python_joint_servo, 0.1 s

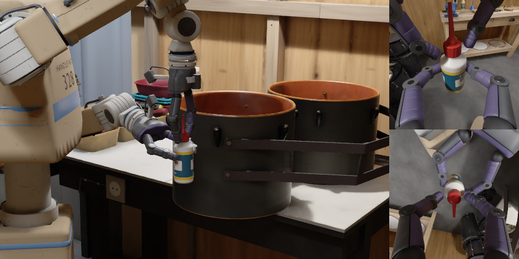R joints 122 -7 -109 93 -67 29 131, 342 -26 268, 1 -2 -100, 50 87 -1, 36, tips 0 -27 146, 0 26 146. L joints -3 13 -30 128 -31 -36 113, 340 -24 222, 55 -79 -26, -82 -57 0, 35, tips 0 25 145, 0 -26 145. Torso joints 520. Camera 170 -1391 628, 14 96 -25, 99 -14 1
right.servo_j([2.134, -0.128, -1.899, 1.623, -1.165, 0.508, 2.287])
right.gripper.move(0.036)
right.move_thumb(0.000, -0.027, 0.146)
right.move_index(0.000, 0.026, 0.146)
left.servo_j([-0.048, 0.231, -0.531, 2.231, -0.546, -0.622, 1.970])
left.gripper.move(0.035)
left.move_thumb(0.000, 0.025, 0.145)
left.move_index(0.000, -0.026, 0.145)
torso.move(0.520)

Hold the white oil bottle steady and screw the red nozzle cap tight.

right.servo_j([2.187, -0.143, -1.970, 1.642, -1.063, 0.547, 1.847])
right.gripper.move(0.037)
left.gripper.move(0.020)
left.move_thumb(0.000, -0.007, 0.130)
left.move_index(0.000, 0.019, 0.120)
